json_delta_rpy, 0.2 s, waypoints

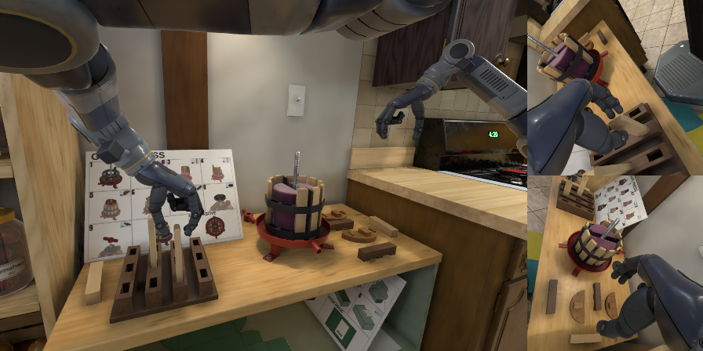R 387 -209 343, 0 0 -100, 50 87 0, 69, tips 15 4 124, 24 89 126, 6 88 125, -10 40 66, -21 39 59. L 359 398 157, 0 0 -100, 1 100 0, 26, tips 15 -26 125, 24 -67 126, 6 -67 125, -10 -40 66, -22 -39 60. Base. Camera -131 421 383, 90 -38 -23, -38 -92 4

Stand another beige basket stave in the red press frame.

{"right": {"position": {"x": 0.0, "y": -0.1, "z": 0.0}, "thumb": {"thumb_x": -0.1, "thumb_y": 0.0, "thumb_z": 0.0}, "index": {"index_x": 0.0, "index_y": 0.4, "index_z": 0.0}, "middle": {"middle_x": 0.0, "middle_y": 0.2, "middle_z": 0.0}, "ring": {"ring_x": -0.1, "ring_y": 0.1, "ring_z": -0.4}, "little": {"little_x": 0.3, "little_y": 0.0, "little_z": 0.0}}, "left": {"grip": 0.15, "thumb": {"thumb_x": 0.0, "thumb_y": -6.0, "thumb_z": 0.0}, "index": {"index_x": 0.0, "index_y": 6.0, "index_z": 0.0}, "middle": {"middle_x": 0.0, "middle_y": 5.0, "middle_z": 0.0}, "ring": {"ring_x": 0.0, "ring_y": 0.0, "ring_z": -0.1}, "little": {"little_x": 0.2, "little_y": 0.1, "little_z": 0.0}}, "base": {"forward": 0.0, "left": 0.2, "turn_left": 0.0}}
